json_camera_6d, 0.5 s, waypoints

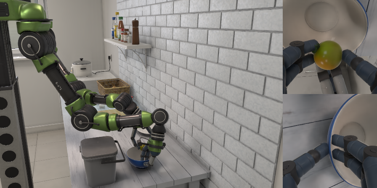R 18 315 1174, -36 77 53, -19 -62 76, 0, tips 0 -8 144, 12 9 147, -12 9 147. L 12 249 1232, 15 99 -9, 98 -14 14, 33, tips 0 25 145, 12 -24 147, -12 -28 147. Camera 692, -1 -96 -28
{"right": {"position": [0.018, 0.315, 1.174], "rotation": [-0.916, -0.172, -0.363, -0.187, -0.618, 0.764], "gripper": 0.000, "thumb": [0.000, -0.008, 0.144], "index": [0.012, 0.009, 0.147], "middle": [-0.012, 0.009, 0.147]}, "left": {"position": [0.012, 0.249, 1.232], "rotation": [-0.128, 0.106, 0.986, 0.981, -0.136, 0.141], "gripper": 0.033, "thumb": [0.000, 0.025, 0.145], "index": [0.012, -0.024, 0.147], "middle": [-0.012, -0.028, 0.147]}}

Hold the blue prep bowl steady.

{"right": {"position": [0.018, 0.317, 1.176], "rotation": [-0.912, -0.175, -0.370, -0.189, -0.621, 0.761], "gripper": 0.000, "thumb": [0.000, -0.002, 0.142], "index": [0.012, 0.004, 0.144], "middle": [-0.012, 0.002, 0.144]}, "left": {"position": [0.012, 0.297, 1.246], "rotation": [-0.127, 0.106, 0.986, 0.981, -0.136, 0.141], "gripper": 0.019, "thumb": [0.000, 0.017, 0.143], "index": [0.012, -0.018, 0.145], "middle": [-0.012, -0.020, 0.145]}}
